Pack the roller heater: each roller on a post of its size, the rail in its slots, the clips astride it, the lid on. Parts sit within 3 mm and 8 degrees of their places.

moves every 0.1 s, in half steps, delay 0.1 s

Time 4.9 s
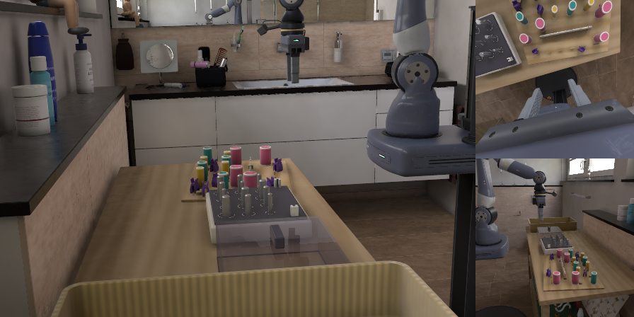C514 R536543657500600500491500600055e611446648

R421542433
R425556438
R433572445
R444582454
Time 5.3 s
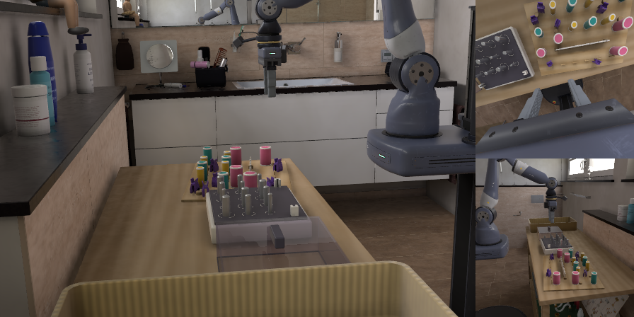C514 R520552643501600500491500600055e592450645

R455594463
R466600475
R477602484
R487594490
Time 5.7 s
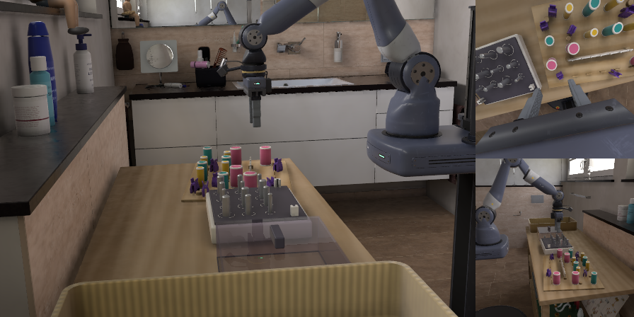C514 R510571634501600500491500600055e575459641

R495568497
R500546500
R502526501
R502514501
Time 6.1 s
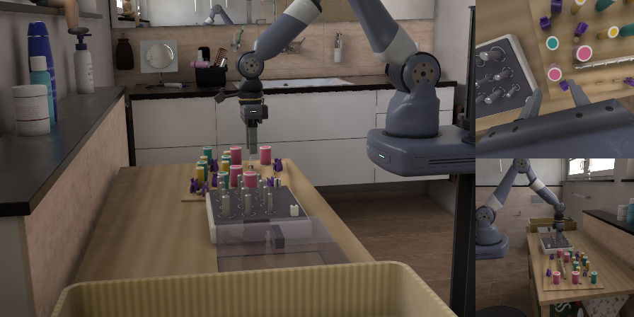C514 R508587633500600500491500600055e564466640

R502512501
R501512503
hold
R500500500
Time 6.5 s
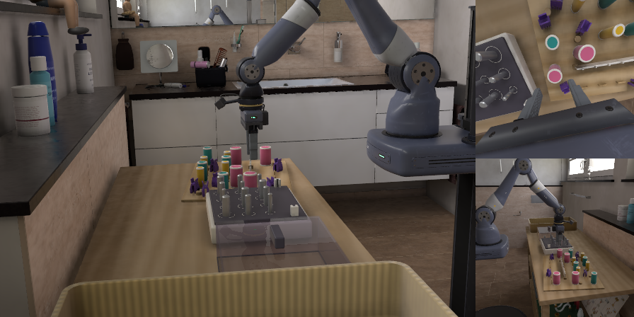C514 R508591633500600500491500600055e562467639

hold
hold
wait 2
R503498502
hold
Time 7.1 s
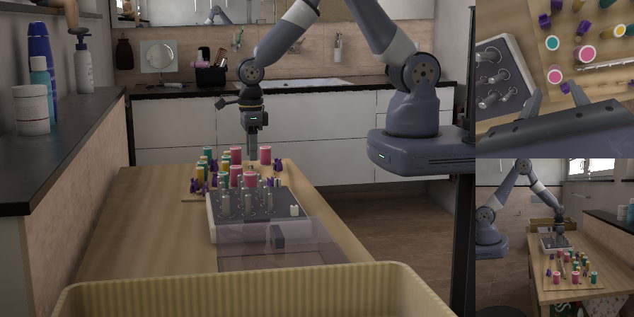C514 R508591633500600500491500600055e562467639

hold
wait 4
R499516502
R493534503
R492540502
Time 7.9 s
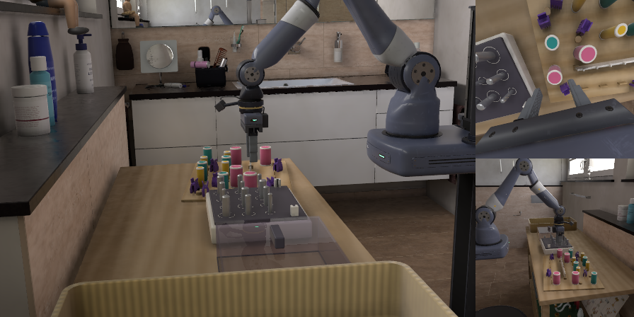C514 R507593633500600500491500600055e562468639

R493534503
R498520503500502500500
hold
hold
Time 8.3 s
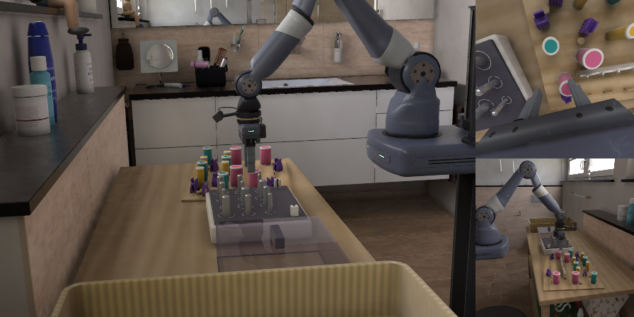C514 R506599633500600500492500600055e557473639

hold
R505498510
R508498517
R508498517
R508498514
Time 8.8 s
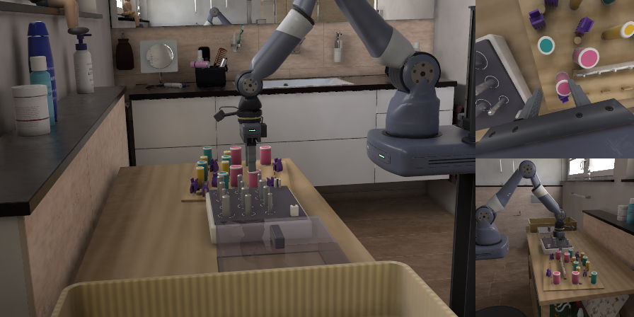C514 R507599635500600500492500600055e557472640

R507500511
R505500510
R505498510
R504498509
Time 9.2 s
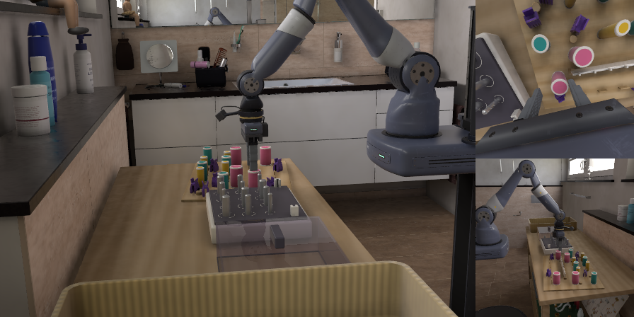C514 R508599638500600500492500600055e557472642

hold
R503500502
hold
R502498501
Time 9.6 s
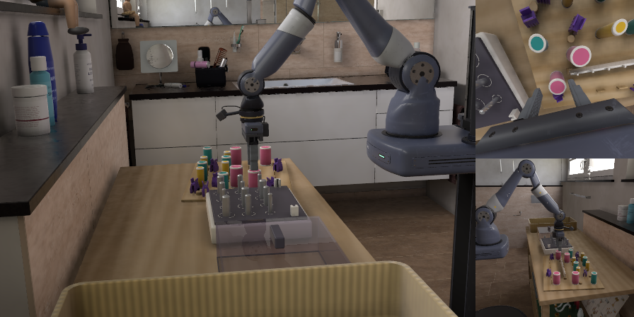C514 R508599639500600500492500600055e558472642

hold
R502498504
R506498506
R507498507
R507498507
hold
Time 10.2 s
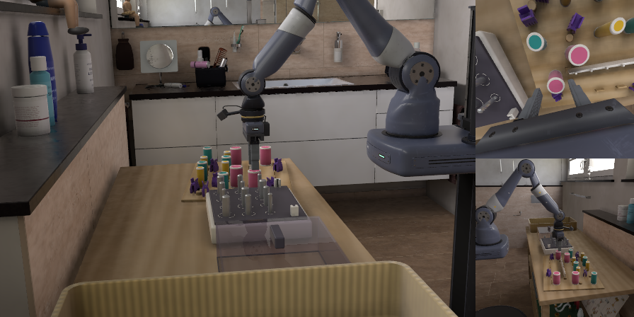C514 R509599639500600500492500600055e558471643

hold
R502500501
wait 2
R502504501
R500508500
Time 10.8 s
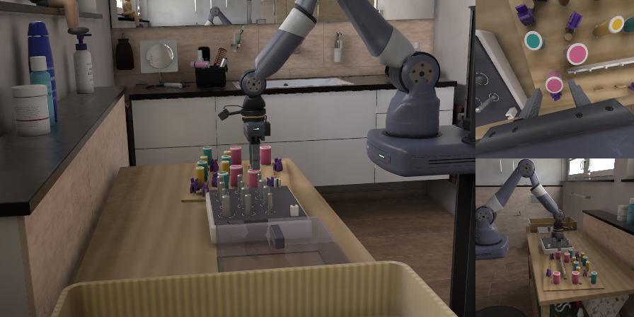C514 R509599640500600500492500600055e558471643

R500510500
R500510500
R502510501
R502510501
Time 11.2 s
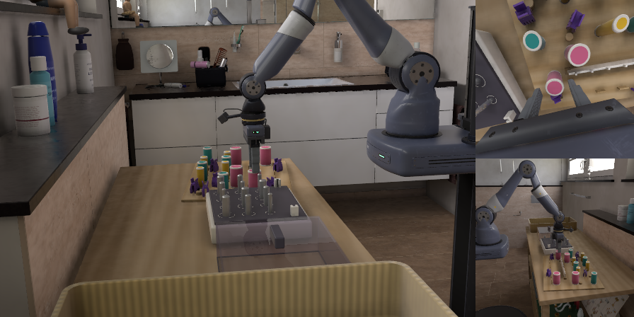C514 R509602640500600500492500600055e557472643

R502510501
R500510500
R502510501
R502510501
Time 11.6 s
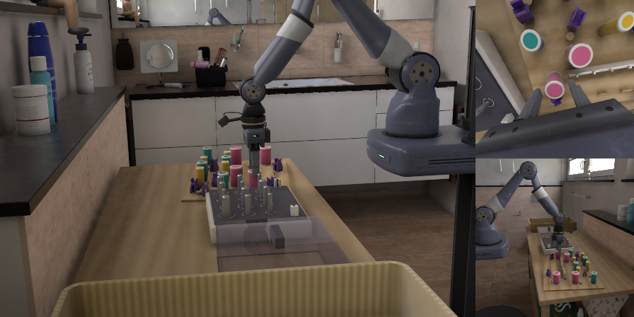C514 R509604640500600500492500600055e555474643

R502510501
R502508501
hold
hold
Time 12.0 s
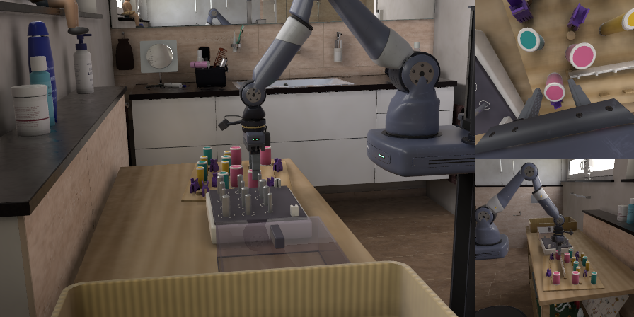C514 R509606640500600500492500600055e554475643

R500498500499500502478
hold
R502498501
hold
hold
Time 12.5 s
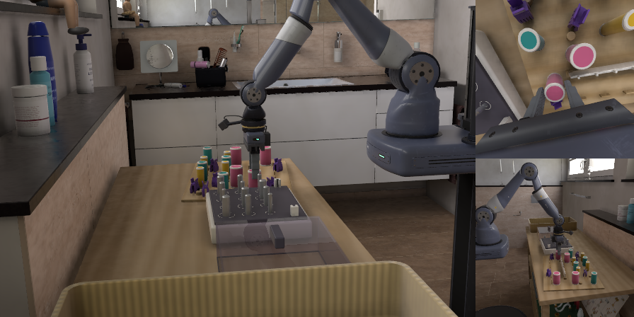C514 R509606640500600500492500600038e554475643

hold
R502498501500500500494
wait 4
R502478501
R501454498
R499428490
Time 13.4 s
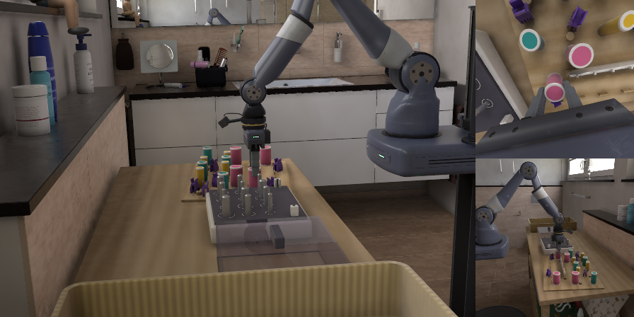C514 R509603640500600500492500600037e555474643

R497410477
R491408457
R486412435
R482432419
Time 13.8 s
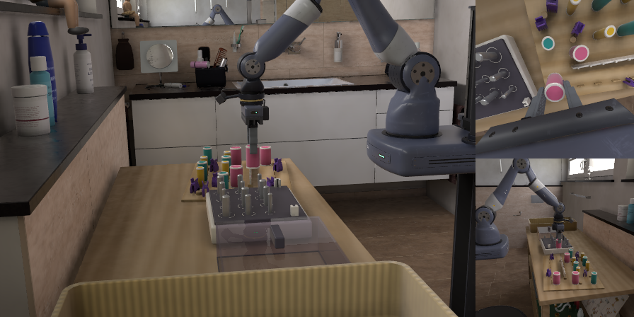C514 R508585633500600500492500600037e565465641

R479450408
R477468399500498500500
R477480395
R477490392500500500500
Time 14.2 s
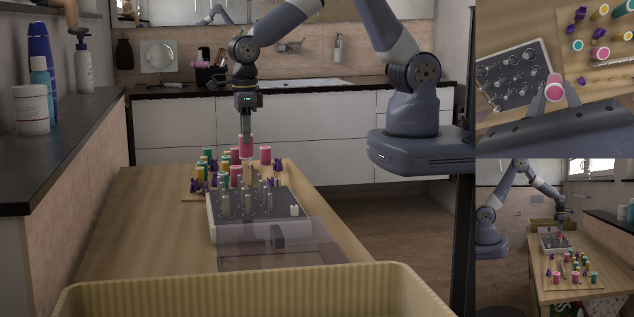C514 R503575612500600501491499600037e568464632

R475496391
R474500393
R476500394
R477500392
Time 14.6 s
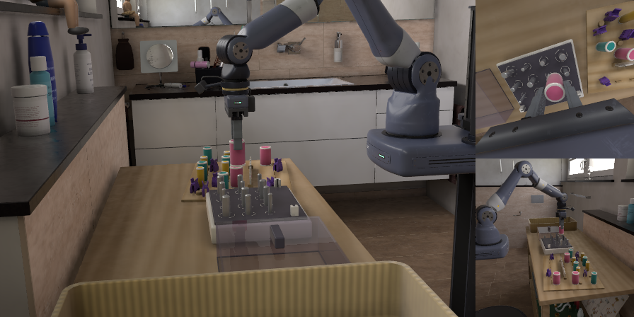C514 R497575588500600501491499600037e564471621

R476500394
R477502399
R478504405
R484506430
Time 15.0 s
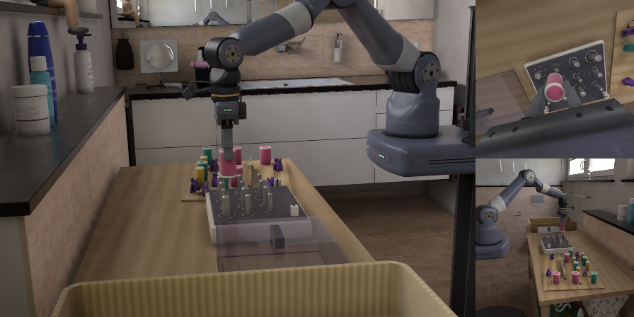C514 R492575565500600501491499600037e559482608

R489506456
R496508479
R500510493
R500512500
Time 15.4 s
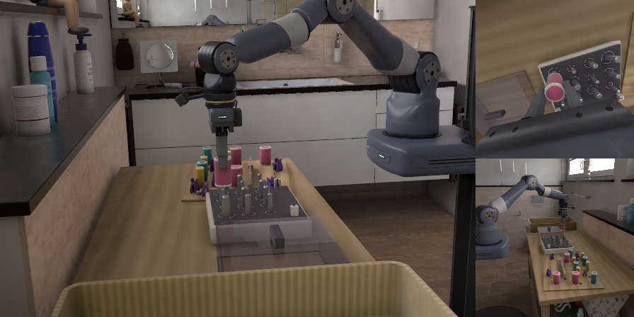C514 R490577556500600501491499600037e556490602

R501512503
hold
hold
hold
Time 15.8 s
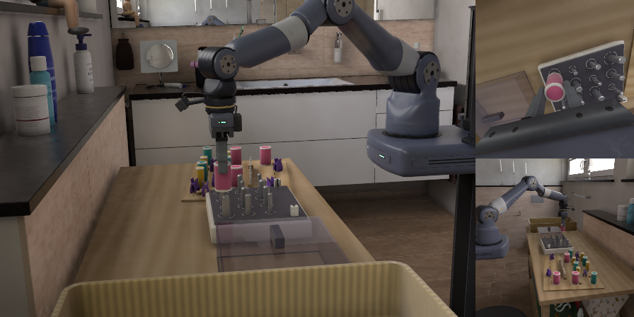C514 R490580556500600500491500600037e556492602

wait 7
R508506502
R512518500
R510526499
R504530500
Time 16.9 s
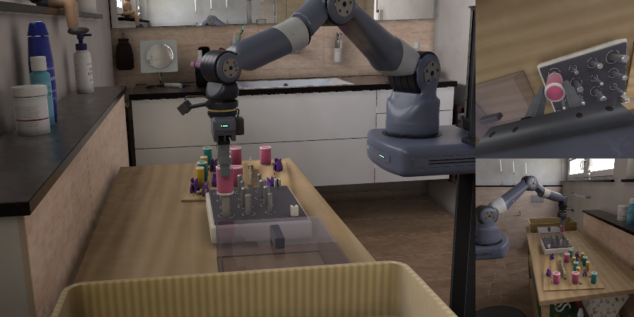C514 R491582556500600501491499600037e556492601

R503540502
R502548504
R501542503
R501528503
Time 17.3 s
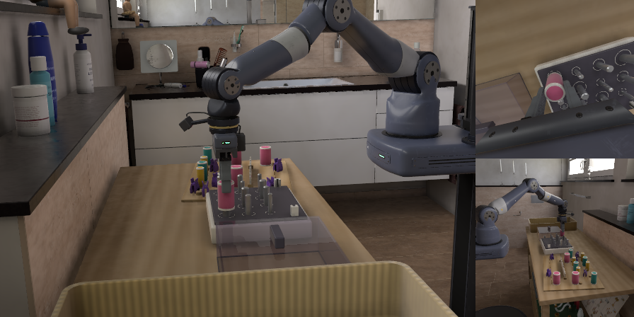C514 R492592556500600501491499600037e554495600

R502514501
hold
hold
hold
R502498504500500500510
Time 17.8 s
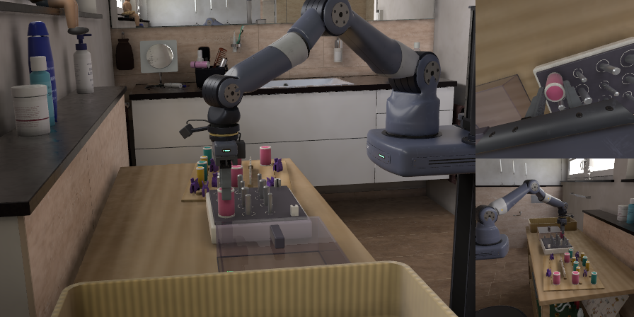C514 R492595556500600501491499600037e554497599

R502498504500500500509
hold
R502498501
hold
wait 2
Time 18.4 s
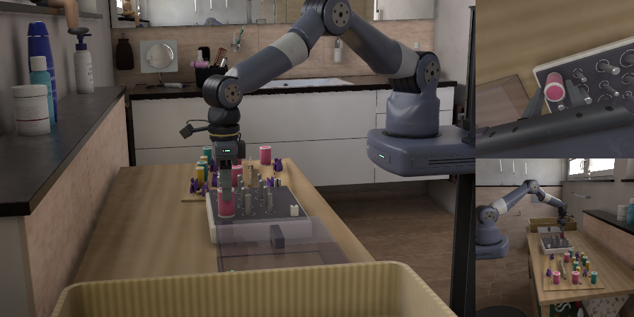C514 R492595556500600501491499600046e554497599

R501478503
R500454504
R501432514
R501426533
R500446566
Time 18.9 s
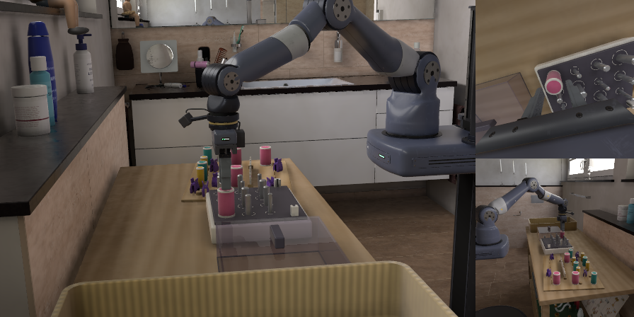C514 R491587557500600501491499600046e555493601

R495472596
R496490610
R497496613
R497498613
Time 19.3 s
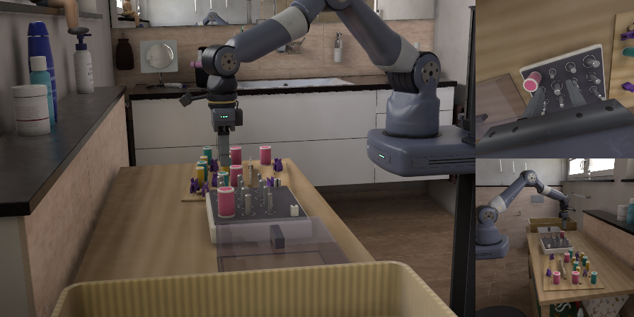C514 R490579575500600500491500600046e557482611

R495498612500500500500
R496498610
R496502610
R497508608
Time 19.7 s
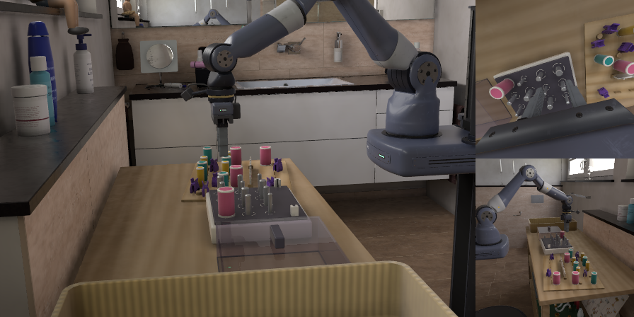C514 R489579599500600500491500600046e557476624

R496514610
R496522606
R495534600
R498550581
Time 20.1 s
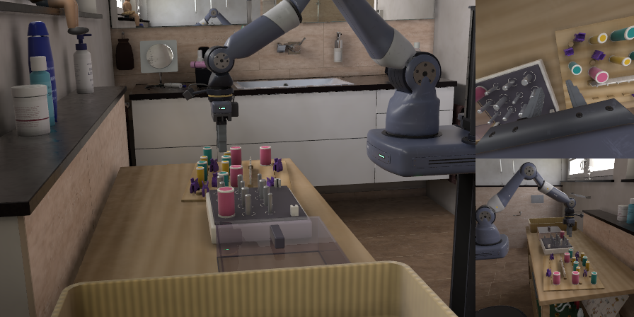C514 R488582622500600500491500600046e556474635

R499560560
R500554535
R500534512
R502520504
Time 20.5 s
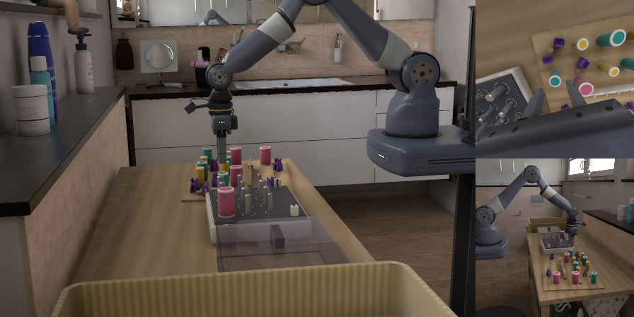C514 R487594635500600500491500600046e551479641

R502514501
R502512501
R502510501
R502506501
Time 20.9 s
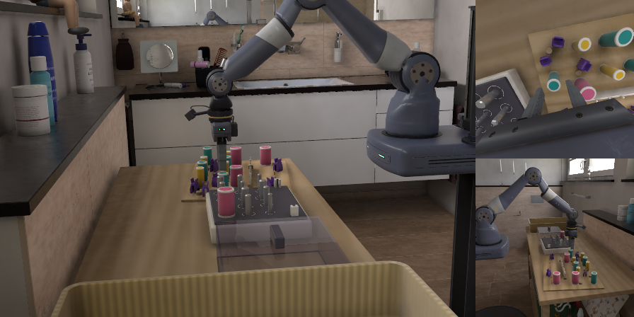C514 R487598636500600500491500600046e549482641

hold
hold
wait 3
R503502499
R504506498
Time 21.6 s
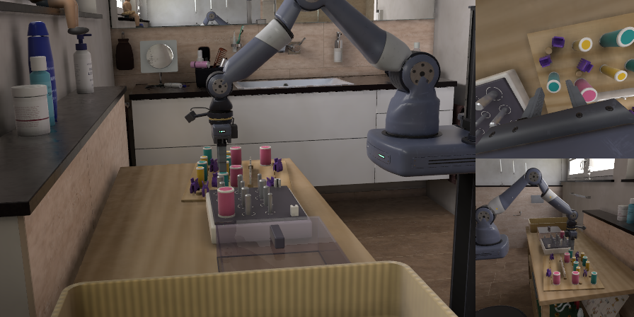C514 R487599636500600500491500600046e548482641

R504510498
R504510498
R503510499
R502510501
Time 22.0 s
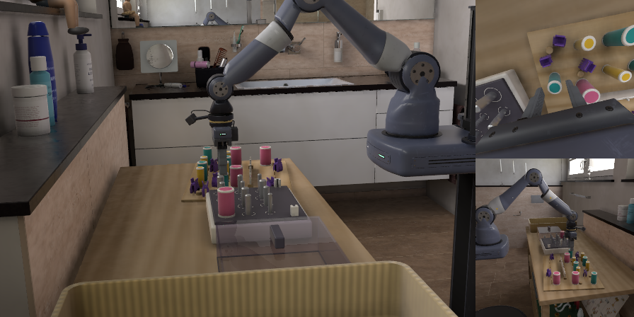C514 R487601635500600500491500600046e548483640

R502510501
R502510501
R502510501
R502510501
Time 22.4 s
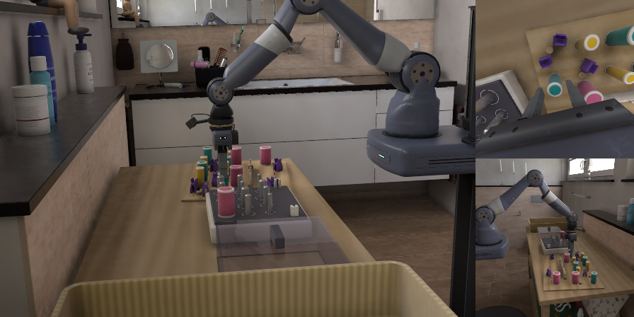C514 R487604635500600500491500600046e547485640

R502508501
R502506501
hold
hold
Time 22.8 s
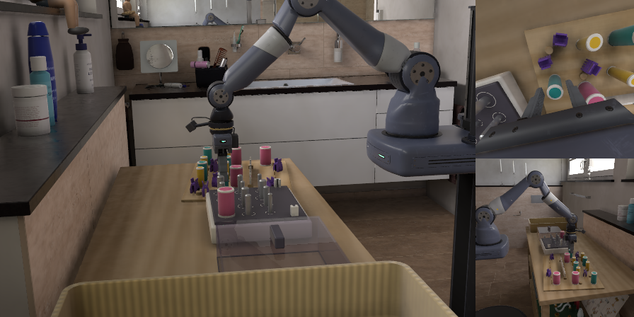C514 R487606635500600500491500600046e546486640

R502498501500500500479
hold
hold
hold
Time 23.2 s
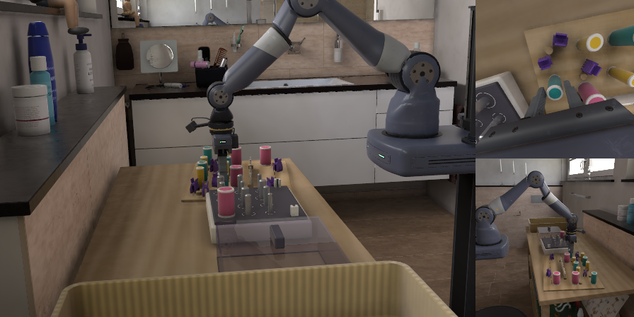C514 R487606635500600500491500600034e546486640

hold
hold
R502498501500500500494
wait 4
R502480501
R503458499
R503432495
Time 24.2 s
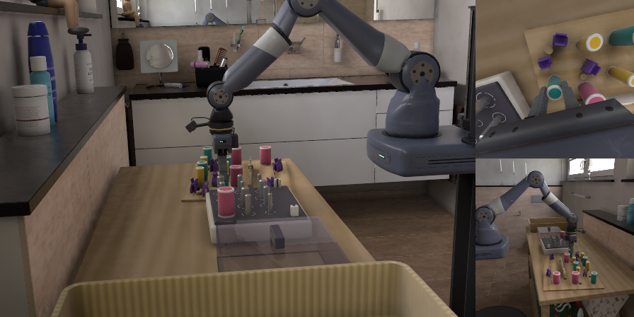C514 R487605635500600500491500600029e546485640

R503414488
R502406473
R502412454
R504426432
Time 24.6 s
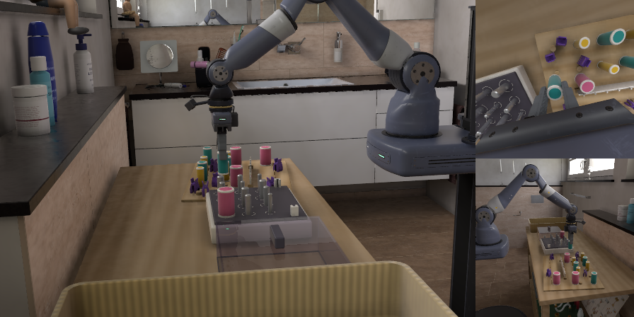C514 R487588632500600500491500600029e553476639

R506446417
R503470406
R505486400
R505498400
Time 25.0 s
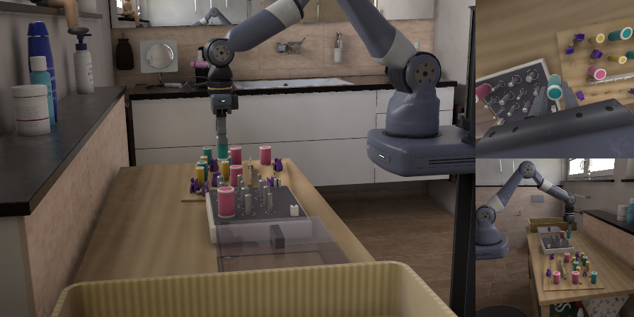C514 R488576615500600501491499600029e558473631

R503500399
R504504409497500501500
R504504420
R503506448
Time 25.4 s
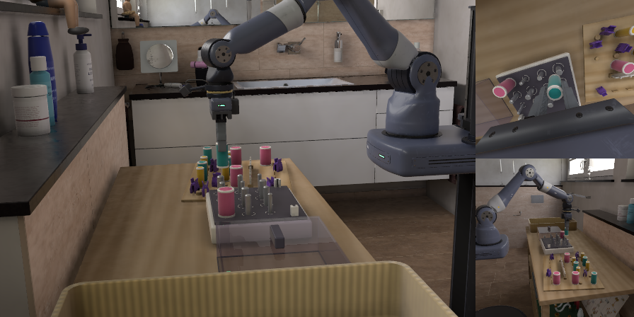C514 R489577593500600500491500600029e558477621

R503508469
R503510488
R503510499
R502510501
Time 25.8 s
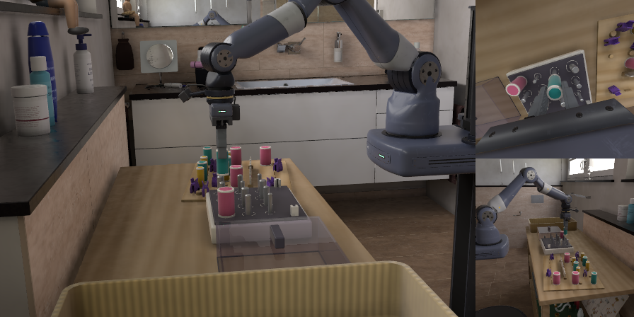C514 R489579585500600500491500600029e557479617

R502510501
R502506501
hold
hold
